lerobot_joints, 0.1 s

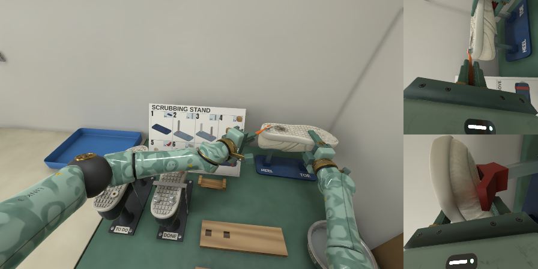R joints 32 4 17 66 85 -24 14, 701 -339 978, 100 7 0, 0 1 -100, 75. L joints 69 14 -87 79 -11 -27 3, 620 -101 1041, 73 -67 -17, -11 12 -99, 10. Torso joints 381. Base. Head 8 39. Camera 136 12 1429, 77 11 -63, 14 -99 0
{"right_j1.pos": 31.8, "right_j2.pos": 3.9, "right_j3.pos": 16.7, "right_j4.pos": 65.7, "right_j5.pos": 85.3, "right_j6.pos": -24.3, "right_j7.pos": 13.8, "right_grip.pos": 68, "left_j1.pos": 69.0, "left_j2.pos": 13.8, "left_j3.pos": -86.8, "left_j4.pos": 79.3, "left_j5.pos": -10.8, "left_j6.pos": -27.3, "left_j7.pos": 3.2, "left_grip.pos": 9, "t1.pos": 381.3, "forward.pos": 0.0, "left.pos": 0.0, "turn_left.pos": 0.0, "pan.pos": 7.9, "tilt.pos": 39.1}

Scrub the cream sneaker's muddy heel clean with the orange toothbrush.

{"right_j1.pos": 31.9, "right_j2.pos": 3.9, "right_j3.pos": 16.8, "right_j4.pos": 65.4, "right_j5.pos": 85.7, "right_j6.pos": -24.3, "right_j7.pos": 12.8, "right_grip.pos": 64, "left_j1.pos": 69.9, "left_j2.pos": 13.8, "left_j3.pos": -87.8, "left_j4.pos": 79.2, "left_j5.pos": -9.1, "left_j6.pos": -27.4, "left_j7.pos": 2.9, "left_grip.pos": 0, "t1.pos": 381.1, "forward.pos": 0.0, "left.pos": 0.0, "turn_left.pos": 0.0, "pan.pos": 7.9, "tilt.pos": 39.1}
